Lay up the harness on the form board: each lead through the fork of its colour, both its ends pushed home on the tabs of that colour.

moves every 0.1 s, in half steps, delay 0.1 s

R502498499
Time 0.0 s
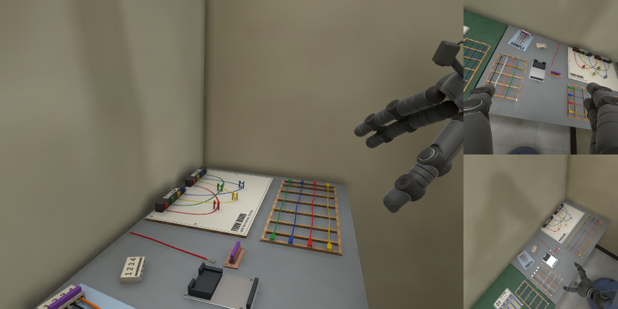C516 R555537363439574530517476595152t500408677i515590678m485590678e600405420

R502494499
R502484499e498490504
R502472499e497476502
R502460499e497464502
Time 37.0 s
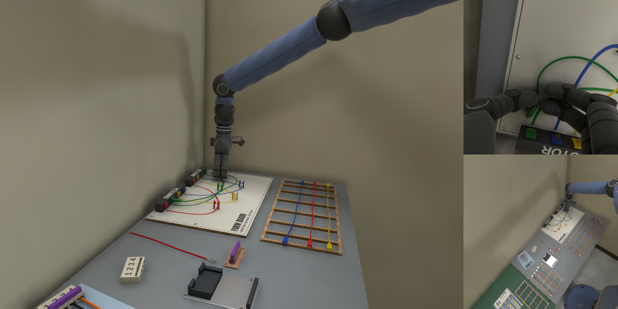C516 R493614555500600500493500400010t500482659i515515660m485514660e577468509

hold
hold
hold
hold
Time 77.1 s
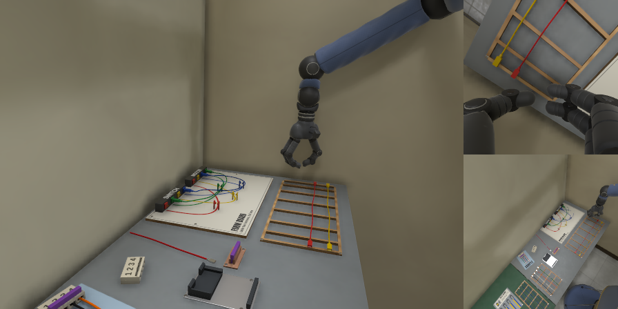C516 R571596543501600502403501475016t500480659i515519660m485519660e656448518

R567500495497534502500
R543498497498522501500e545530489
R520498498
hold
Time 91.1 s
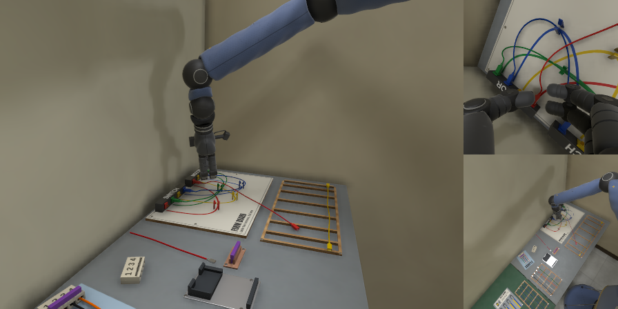C516 R481596520504592539525536410016t500480658i515518660m485518660e564455505

R564486440490446499500
R563496441490446499500
R564502440489444497500
R565502442488444496500
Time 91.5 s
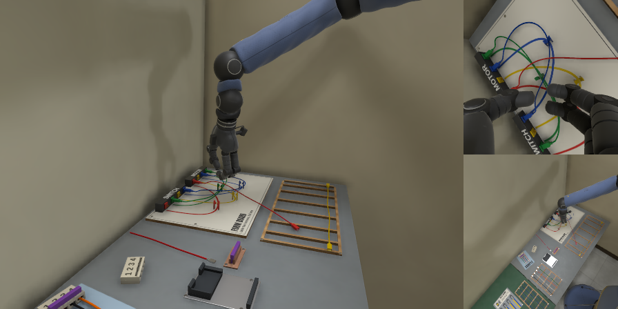C516 R494594507491595531558530425016t500480658i515518660m485518660e585452513

R564500443490444495500e590514521
R564500443490444495500e585514516
R565500445491444494500e573506512
R562500444491444494500e565502510
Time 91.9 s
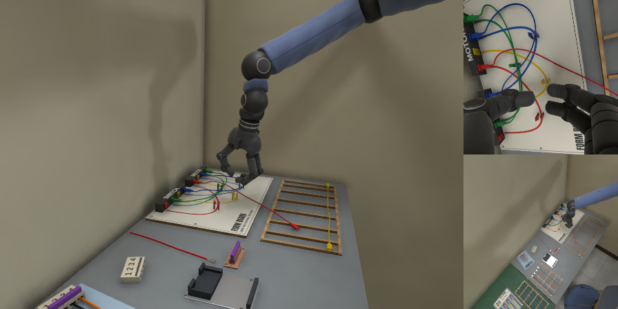C516 R507594495485597519585523453016t500480658i515518660m485518660e604453518

R562500444491446494500e557502505
R562500444493444492500
R561500442495444491500
R561502442495446489500
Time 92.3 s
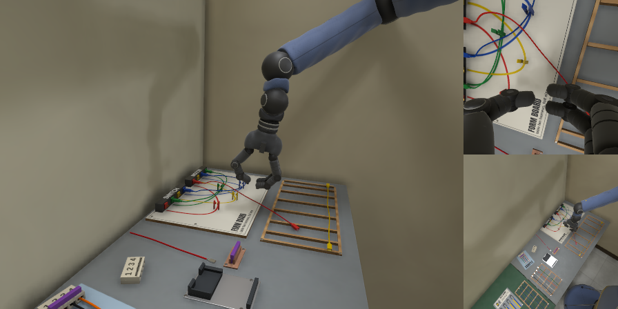C516 R520595483484599507598516492016t500480658i515518660m485518660e616453520

R561502442495446489500
R560500445498444489500
R560500445500444488500
R559500443500446488500
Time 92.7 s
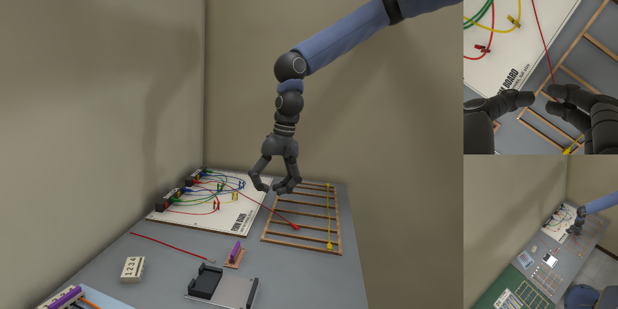C516 R533595471491600500594508532016t500480658i515518660m485518660e621454520

R556500445501448490500
R552500450502452492500
R542500461502464492500
R529498471501474495500
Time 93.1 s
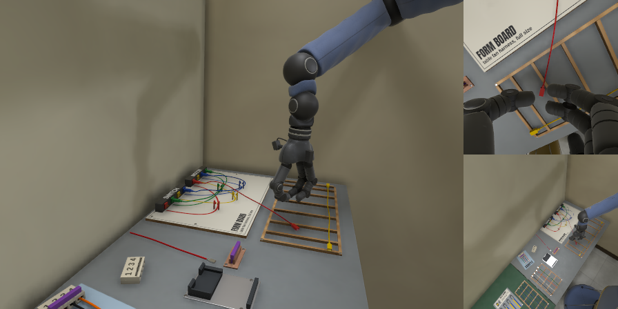C516 R545596461498600499576502565016t500480658i515518660m485518660e620455520

R514498485501486497500
hold
hold
hold
hold
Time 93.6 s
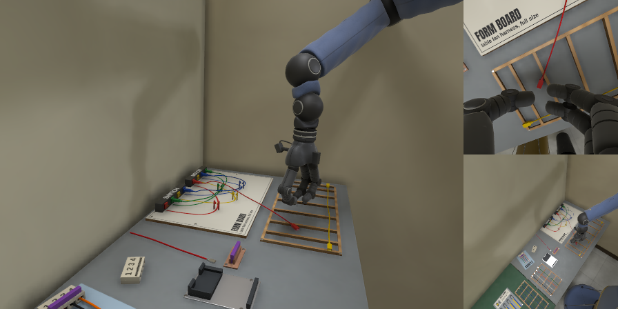C516 R548596458500600500570500571016t500480658i515518660m485518660e619455520

hold
hold
R501498497
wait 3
R498514504500498500500
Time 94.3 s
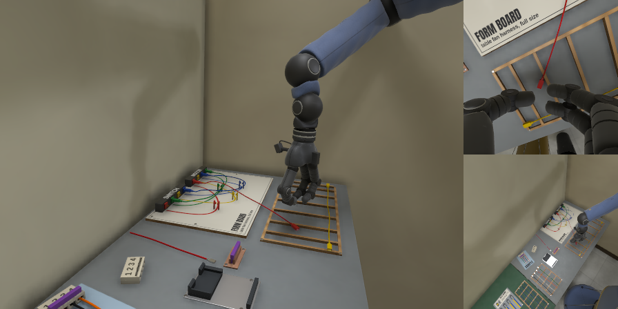C516 R547596458500600500570500571016t500480658i515518660m485518660e618455520

R494534509500494500500
R489556516500492500500
R489570521502492499500
R493564516501494502500
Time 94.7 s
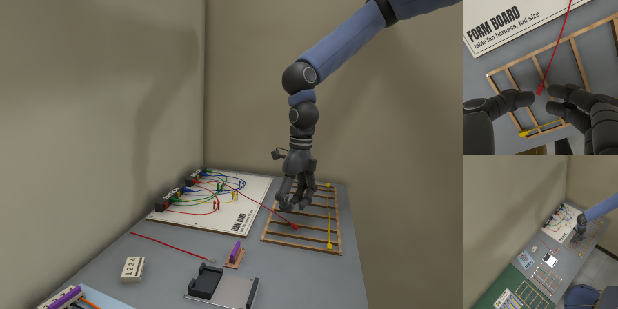C516 R546604460501600499568500574016t500480658i515518660m485518660e614457520

R496546505501496502500
R502520499
R502502496
hold
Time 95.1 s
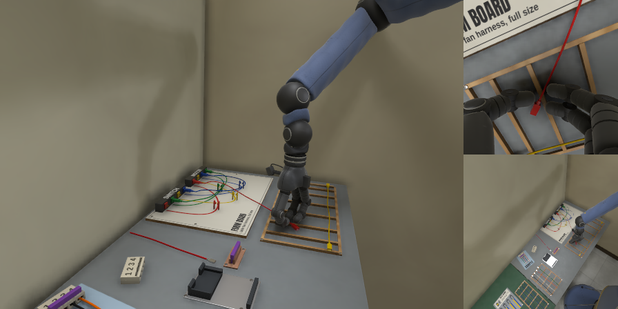C516 R545615463501600500565499576016t500480658i515518660m485518660e609460519

hold
R500500500t500505501i500496500m500497501
R498500501t500506501i500495500m500496501
Ri500495500m500496501
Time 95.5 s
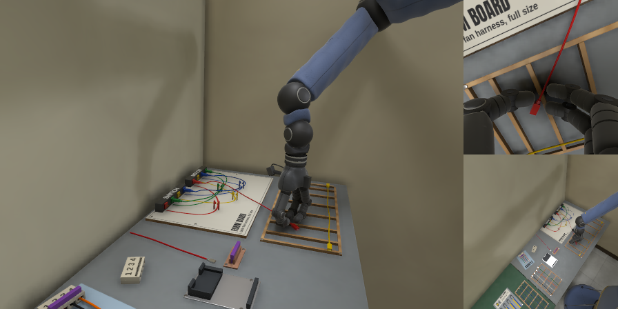C516 R545615463501600500565500576015t500480658i515518660m485517659e609460519

R499500498t500504500i500495500m500496501
Rt500499500i500495500m500496501
Rt500499499i500495500m500496501
Ri500495500m500495501
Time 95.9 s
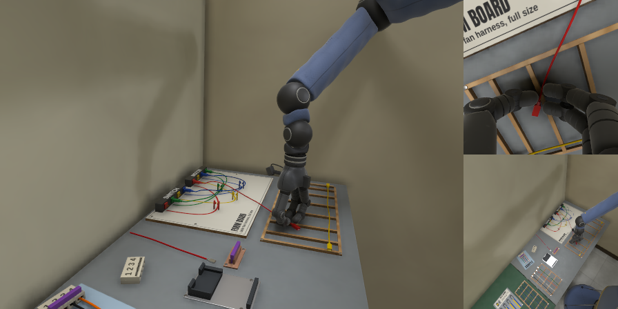C516 R545615463501600500565500576006t500484660i515512660m485514660e609460519

Ri500495500
Ri500495500m500496501
Ri500495500m500496501
Ri500499499m500496501
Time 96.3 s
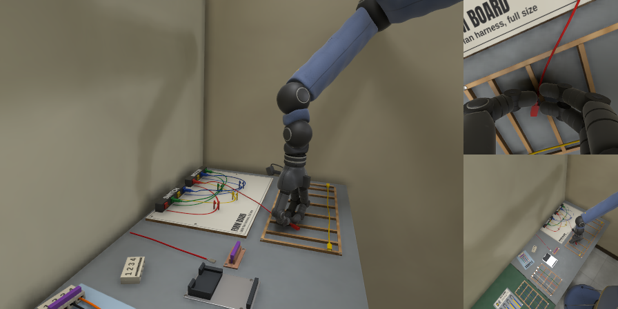C516 R545615463501600500565499576002t500483659i515507661m485509659e609460519

Rm500496501
Rm500496501
Rt500503499i500497498m500501500
Rt500505498i500495498m500501500
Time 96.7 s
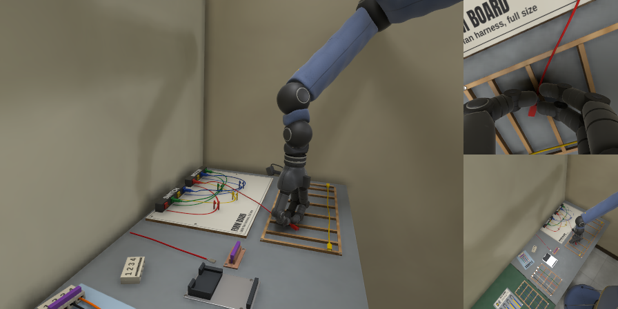C516 R545615463501600500565500576000t500483659i515507661m485504659e609460519

Rt500506497i500493497m500500499
hold
hold
hold
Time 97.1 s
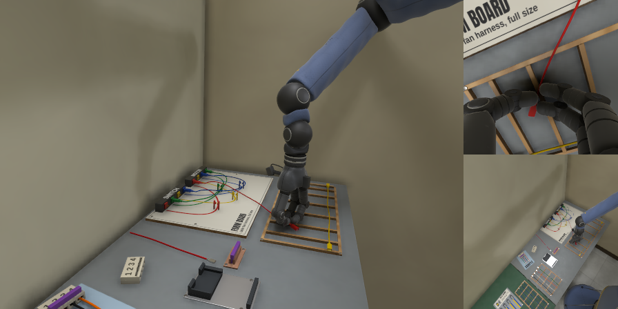C516 R544615463500600500565500576000t500484659i515507661m485504658e609460519

hold
hold
hold
R501498497
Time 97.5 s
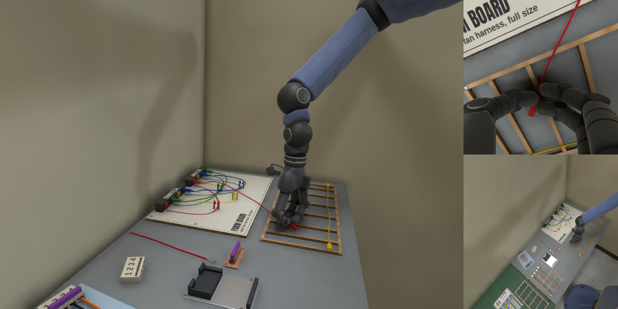C516 R544615463500600500565500576000t500484659i515507661m485504658e609460519

hold
R501496497
hold
hold
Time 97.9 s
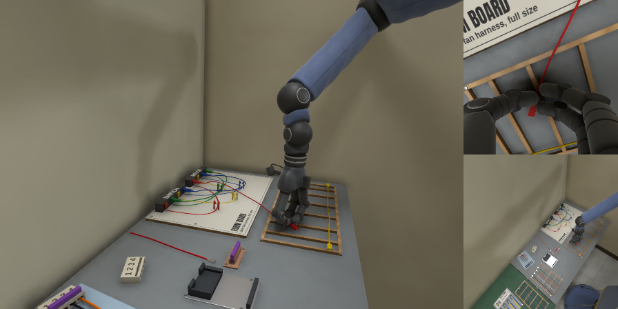C516 R544615463500600500565500576000t500484659i515507661m485504658e609460519

hold
hold
hold
hold
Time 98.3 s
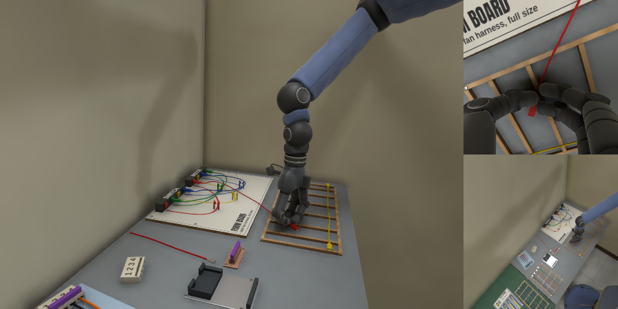C516 R544615463501600500565500576000t500484659i515507661m485504658e609460519

R501494497
hold
R502494499
hold
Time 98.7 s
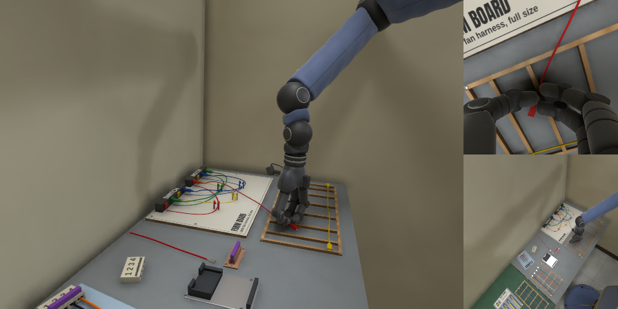C516 R544615463501600500565500576000t500485659i515507662m485504658e609460519

R502492496t500504498m500499500
Ri500493496
Rt500503499
Ri500496498m500498499
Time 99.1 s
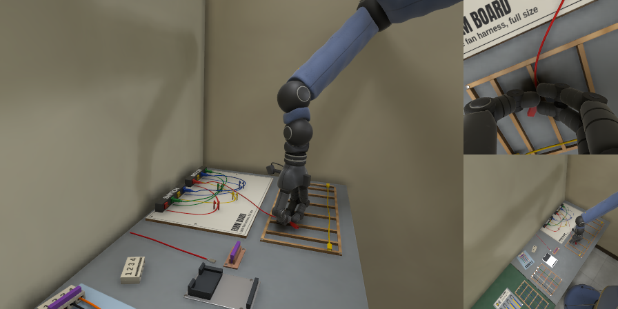C516 R544614463500600500565500576000t500487657i515503660m485504659e609460519

hold
Rt500503499
Rm500497499
hold
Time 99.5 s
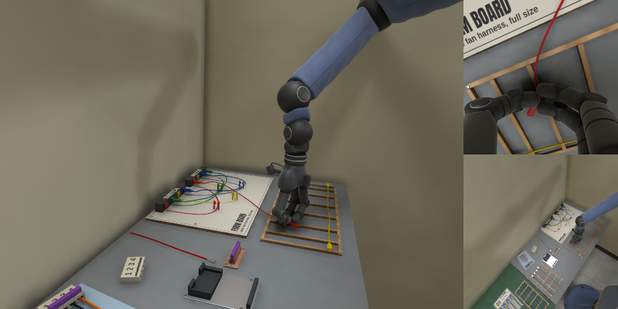C516 R544614463500600500565500576000t500488657i515503660m485505659e609460519

Rm500498499
R502494499t500501500i500498499m500499500
R499478498
R495460499500506500500
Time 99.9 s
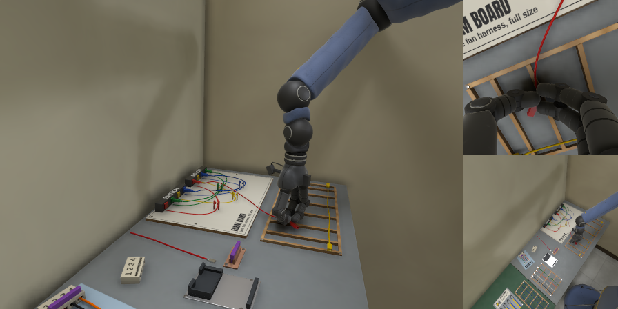C516 R545613463501600500565500576000t500488658i515503660m485504659e610460519

R480438502500522500500
R464422510500538500500
R446410514500552500500t500502499e501478502
R435406516500562500500i500497498m500498499e491476501
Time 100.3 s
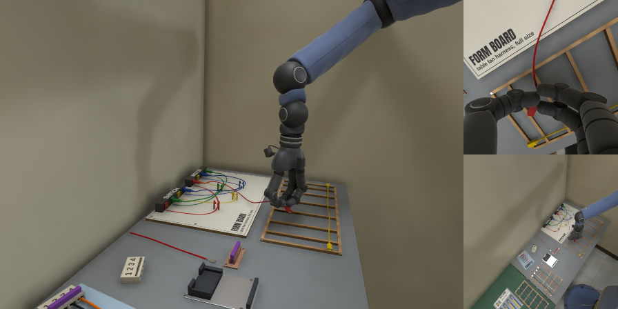C516 R539599465500600500579500561000t500488658i515503660m485504660e613457519

R433408517499564498500t500503499e484478500
R433410517499564498500m500497499
R429416517500566500500t500504498i500496497
R425424515500566500500i500496498m500497498
